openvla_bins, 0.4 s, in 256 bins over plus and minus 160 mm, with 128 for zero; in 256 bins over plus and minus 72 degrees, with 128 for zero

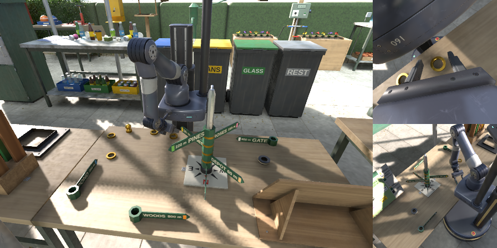R -83 31 1193, 39 19 90, 86 27 -43, 65. Base. Camera 729, 0 -84 -54

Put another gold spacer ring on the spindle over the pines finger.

131 152 148 128 128 128 150 128 128 128
